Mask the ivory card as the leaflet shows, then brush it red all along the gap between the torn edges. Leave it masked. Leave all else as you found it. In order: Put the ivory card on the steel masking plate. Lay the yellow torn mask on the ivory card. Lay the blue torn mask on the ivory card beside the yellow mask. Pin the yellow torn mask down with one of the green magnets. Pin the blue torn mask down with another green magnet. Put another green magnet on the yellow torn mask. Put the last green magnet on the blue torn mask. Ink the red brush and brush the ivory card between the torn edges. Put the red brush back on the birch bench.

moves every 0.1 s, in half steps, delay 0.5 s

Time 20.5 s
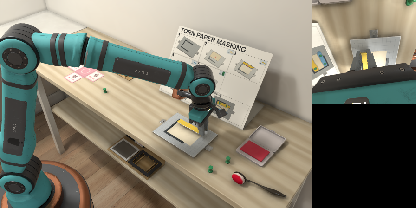C538 R542691450510599503443508418017

hold
R497496503
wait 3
R497504500
R497512500
R497518500500498500500
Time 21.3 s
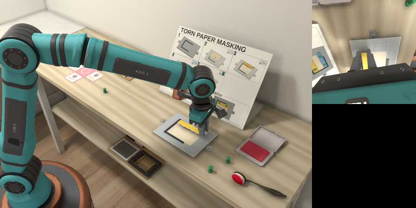C538 R542691451510599502443508418017

R497516500
R496510504
R496502507499502499500
R496498507
hold
hold
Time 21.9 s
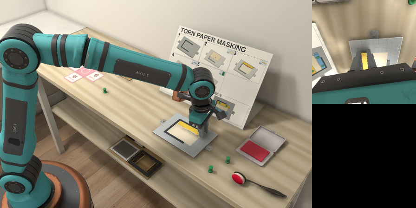C538 R541694451510599502444508418017

hold
hold
R497496500500500500515
hold
hold
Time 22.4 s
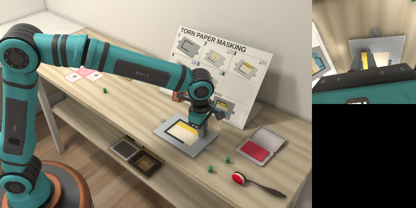C538 R541695452511599502443508418017

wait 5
R490472510500500500510
R479448525
R455440553
R435454579501502501500
R422468597500504503500
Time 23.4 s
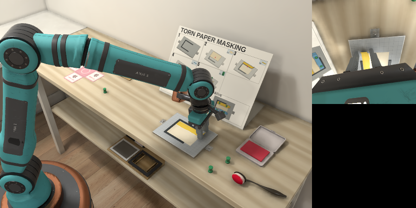C538 R541695452511599502443507418032

R419474602
R420476604500502503500
R420478607502502504500
R426480609502502504500
R429484612502502504500
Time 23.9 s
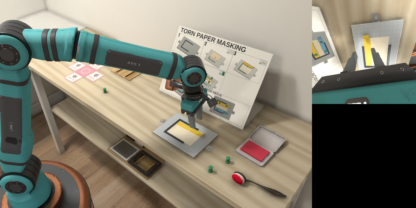C538 R532686464510599502442507419042

R432486615500502503500
R433488616500502503500
R438488617500502503500
R439492619502502504500
R445494622502502504500
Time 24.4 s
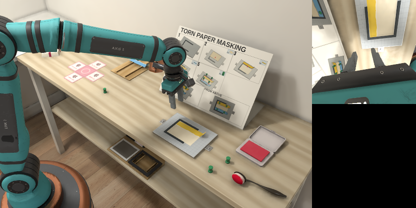C538 R517682485508600501441506420042

R446496623502504504500
R451498624
R453502624502502504500
R458504625502502504500
R462506627
